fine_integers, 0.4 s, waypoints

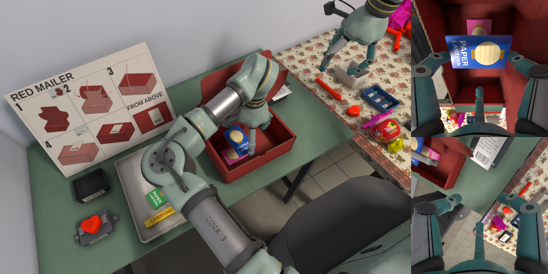R 487 -215 252, 15 15 -98, 5 -99 -15, 74, tips 0 -45 146, 39 23 146, -39 23 146. L 490 42 93, 0 0 -100, 86 51 0, 104, tips 0 63 146, 55 -33 146, -45 -26 147. Base. Camera 163 302 707, 52 -19 -83, -45 -89 -8
48706,-21522,25184,-29800,-591,-2282,7368,0,-4485,14626,3873,2257,14648,-3873,2262,14648,49048,4172,9284,15498,27303,44,10378,0,6328,14638,5527,-3279,14625,-4521,-2595,14746,0,0,0

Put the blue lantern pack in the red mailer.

48744,-21483,25172,-29827,-593,-2283,7405,0,-4453,14645,3881,2296,14656,-3880,2298,14656,49089,4376,3154,15567,27272,51,8968,0,5866,14685,5047,-2813,14695,-4559,-2606,14698,-7,7,4
